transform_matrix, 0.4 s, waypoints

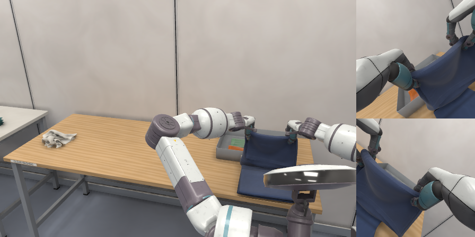R 971 -9 1021, 39 11 -91, 89 22 40, 5, tips 23 45 153, 30 70 154, 6 71 154. L 962 203 1025, 40 -11 -91, -89 20 -41, 0, tips 21 -42 155, 30 -63 155, 6 -62 154. Base. Camera -630 129 1799, 88 27 -40, 28 -96 -2
right matrix: -0.241 0.889 0.390 0.971 0.971 0.217 0.105 -0.009 0.009 0.404 -0.915 1.021; gripper: 0.005; thumb: 0.023 0.045 0.153; index: 0.030 0.070 0.154; middle: 0.006 0.071 0.154
left matrix: -0.225 -0.889 0.399 0.962 -0.974 0.198 -0.108 0.203 0.017 -0.413 -0.911 1.025; gripper: 0.000; thumb: 0.021 -0.042 0.155; index: 0.030 -0.063 0.155; middle: 0.006 -0.062 0.154
base: 0.000 0.000 0.000

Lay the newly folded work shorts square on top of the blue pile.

right matrix: -0.223 0.854 0.471 0.913 0.975 0.197 0.105 -0.010 -0.003 0.482 -0.876 0.940; gripper: 0.000; thumb: 0.024 0.062 0.147; index: 0.030 0.060 0.150; middle: 0.006 0.067 0.152
left matrix: -0.202 -0.852 0.483 0.906 -0.979 0.174 -0.104 0.204 0.005 -0.494 -0.870 0.945; gripper: 0.001; thumb: 0.024 -0.070 0.146; index: 0.029 -0.050 0.149; middle: 0.007 -0.057 0.151
